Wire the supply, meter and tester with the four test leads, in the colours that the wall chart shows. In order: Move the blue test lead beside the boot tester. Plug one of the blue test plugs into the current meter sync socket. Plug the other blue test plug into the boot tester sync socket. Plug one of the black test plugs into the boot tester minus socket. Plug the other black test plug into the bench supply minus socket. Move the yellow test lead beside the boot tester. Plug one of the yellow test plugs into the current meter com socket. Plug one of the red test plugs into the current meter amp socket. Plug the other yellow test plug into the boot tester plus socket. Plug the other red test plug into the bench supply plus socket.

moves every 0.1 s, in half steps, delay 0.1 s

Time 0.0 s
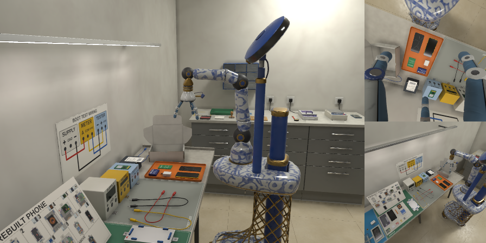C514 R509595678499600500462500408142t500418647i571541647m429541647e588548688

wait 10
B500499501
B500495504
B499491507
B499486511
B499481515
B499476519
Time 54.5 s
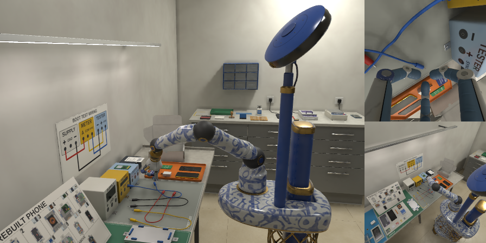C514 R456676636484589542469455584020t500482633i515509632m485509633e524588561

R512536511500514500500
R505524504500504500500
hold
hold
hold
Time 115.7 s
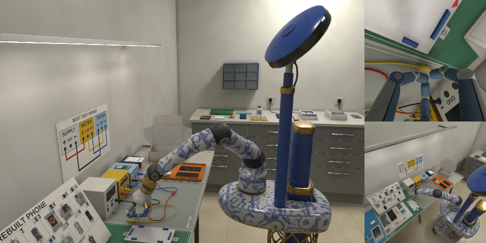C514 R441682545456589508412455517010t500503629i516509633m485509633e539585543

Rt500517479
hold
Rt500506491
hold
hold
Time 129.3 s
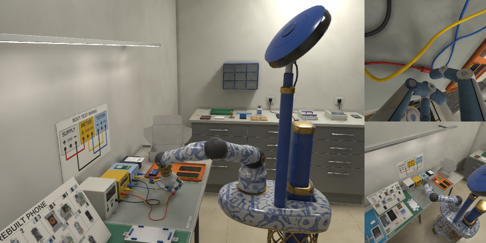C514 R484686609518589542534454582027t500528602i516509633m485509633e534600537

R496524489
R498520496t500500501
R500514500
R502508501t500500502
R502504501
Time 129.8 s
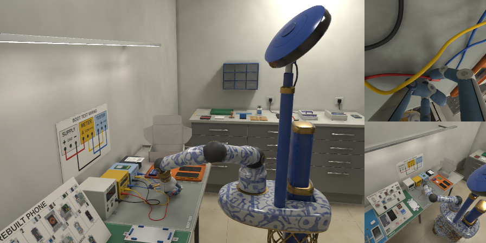C514 R484691607518589542534454582027t500528601i516509633m485509633e533604536

hold
hold
Rt500500499
Rt500500498i491495502m509495502
Ri490494498m510494498
Ri488493494m512493494
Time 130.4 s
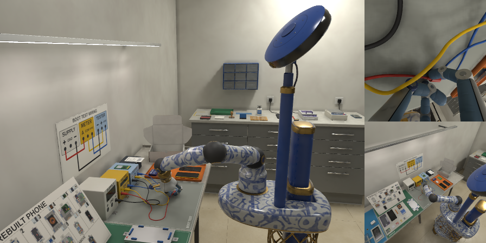C514 R484691607517589542534454582022t500528601i512507634m488507634e533604536

Rt500500501i486492488m514491488
Ri486493487m514493487
Rt500500502i485496487m515495487
Ri483499487m516498487
hold
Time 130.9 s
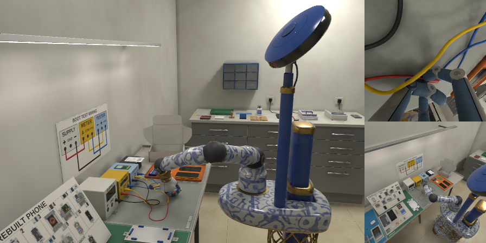C514 R484692607517589542534455582014t500529602i508499629m492499629e533604536

Rm516499488
Rt500500498
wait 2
R500480500
R498460499500498500500e511482498
R490444490500488500500e522474494
R481436475500476500500e529466492
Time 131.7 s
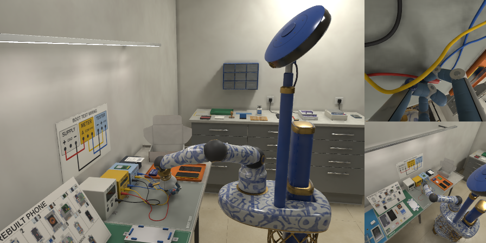C514 R484688607517589542534455583014t500529601i508500629m492499629e534602536

R468444460500464500500e533468490
R456462446500456500500e530478487
R449482438501452498500
R449492438501448498500
R450498440500446500500
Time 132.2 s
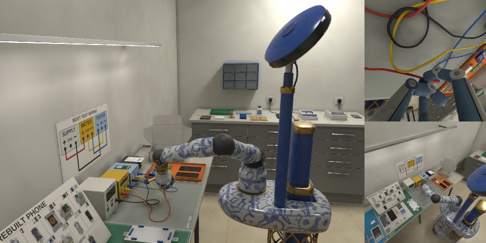C514 R474676596502589545504455589014t500528601i508500629m492499629e542595533

R450500440497444500500
R450502440499442502500
R451502442500442500500
R452502444500442500500
R452500444499442502500
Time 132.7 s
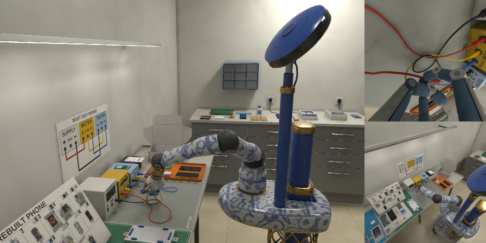C514 R459676578478589540455454577014t500529601i508500629m492499629e546590534

R452500441499444502500
R450500440498444499500
R448502440498446499500
R446504442497446500500e475494526
R440508444499450502500e467506527
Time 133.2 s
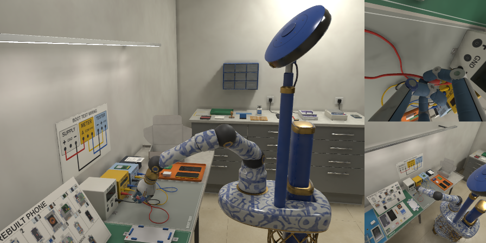C514 R446676563463589525425455548014t500528601i508500629m492499629e543586539

R435514450499456502500e456514532
R433520466498464499500e447526533
R436524481498476499500
R450524497497488500500
R466520505
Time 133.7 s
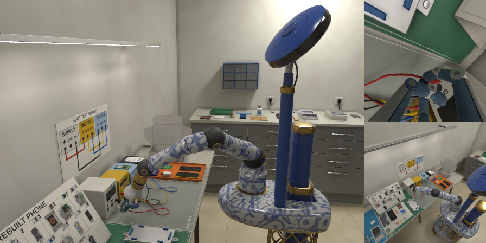C514 R429680551456589511413455518014t500529601i508500629m492499629e531592545

R484510505
hold
hold
hold
hold
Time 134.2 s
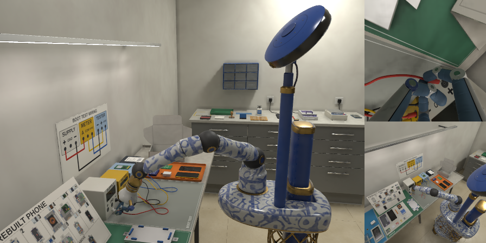C514 R424682551456589509412455517014t500528601i508500629m492499629e527596548

R494500505
R487500507
R484500508
R486500509
R488502509
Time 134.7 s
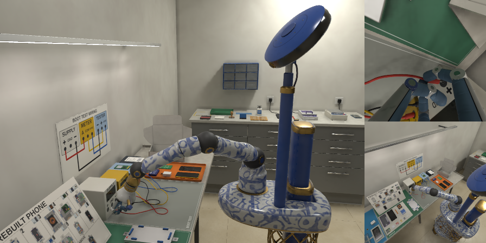C514 R422682553456589509412455518014t500529601i508500629m492499629e525597549

R490502507
R490500503
R490498503
R486496505
R484492505
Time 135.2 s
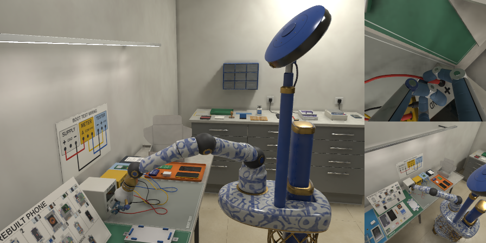C514 R419683554456589509412455518014t500528601i508499629m492499629e523599550

R480494507
R478496506
R478498506
R474500508
R471500508t500500502
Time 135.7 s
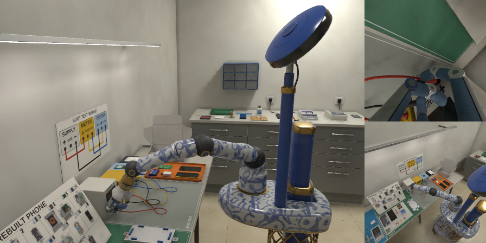C514 R416682555456589509412455518017t500529601i508494626m492494625e521602552

R471500508i490504496
R478500509
R482500507m510505496
R495500504t500499495
R507500500t500497498
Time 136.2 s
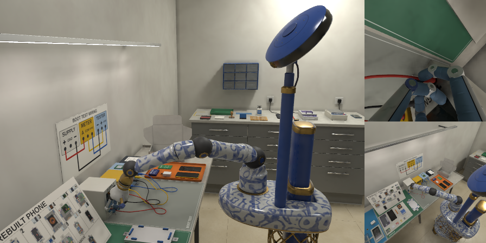C514 R414682555456589509413455517020t500528603i509490624m492490623e519604554

R516500499t500500499i491505498
R521500499m510503495
R517502501i491500495m510500493
Rt500501501i490497493m511498492
Rt500500502i490496492m511498492
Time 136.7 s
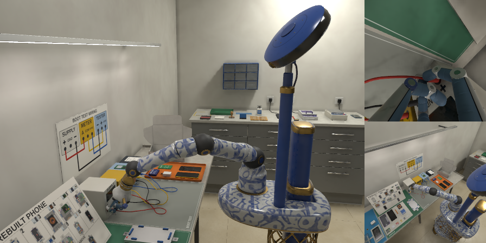C514 R417682555455589509413454518014t500528601i509498628m493498628e522600552

R506500499i490497492m511499492
Rt500489514i499504505m498504505
Rt500462529i504508506m493508506
R506496499t500459526i511512505m487513505
R507482500t500463516i516516503m482516503
R515466497t500465509i520519500m485512500
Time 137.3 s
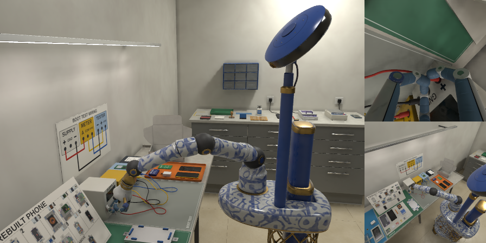C514 R418680555456589509413455518010t500496627i516506633m484508633e522600552

R529442492t500464505i513510501m489507501
R544422491t500480503i506502501
R564414489t500496501
R575416484t500506500i499498500e579426482
R578422484t500506500i499499500
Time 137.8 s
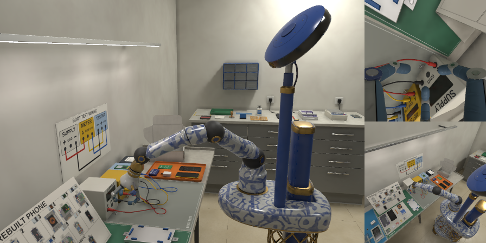C514 R429663552455589508413454518055t500462635i530518635m471517635e533585550

R572434485501500498500
R556452490
R539466492
R521482496
hold
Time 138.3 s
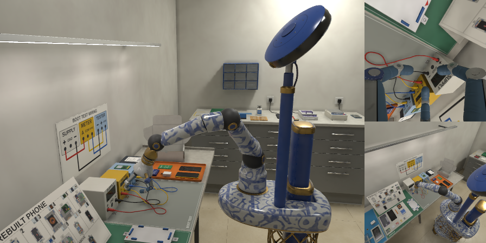C514 R444650549455589508413455517052t500466635i529517635m471517635e549572549

hold
hold
hold
hold
hold
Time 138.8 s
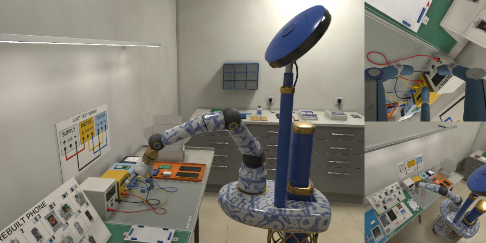C514 R445649549456589509412455517052t500466635i529517635m471517635e550571549

hold
hold
hold
hold
hold
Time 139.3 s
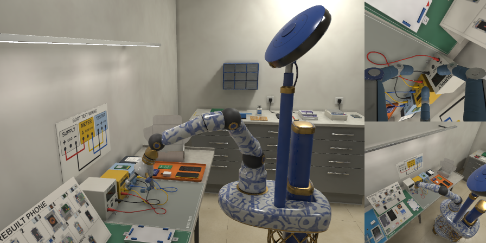C514 R444649549456589509412455517052t500466635i529517635m471517635e550571549

done
